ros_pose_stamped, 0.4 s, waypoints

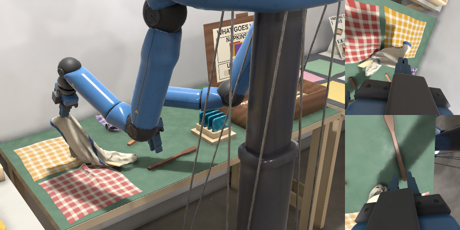R 375 63 876, -16 -11 -98, -99 -1 16, 26. L 549 345 1040, 47 0 -88, 88 -1 47, 2. Base. Camera -818 840 1678, 74 -53 -42, -59 -81 -1
right_pose: {position: {x: 0.3755, y: 0.0634, z: 0.8764}, orientation: {x: 0.712, y: -0.696, z: -0.020, w: 0.096}}
right_gripper: {position: 0.0257}
left_pose: {position: {x: 0.5491, y: 0.3447, z: 1.0399}, orientation: {x: 0.688, y: 0.685, z: 0.170, w: 0.169}}
left_gripper: {position: 0.0019}
base: {forward: 0.0000, left: 0.0000, turn_left: 0.000}

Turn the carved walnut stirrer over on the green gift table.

right_pose: {position: {x: 0.3768, y: 0.0452, z: 0.9030}, orientation: {x: 0.711, y: -0.703, z: 0.013, w: 0.006}}
left_pose: {position: {x: 0.5485, y: 0.3446, z: 1.0398}, orientation: {x: 0.688, y: 0.685, z: 0.171, w: 0.169}}
left_gripper: {position: 0.0031}
base: {forward: 0.0001, left: -0.0003, turn_left: 0.000}
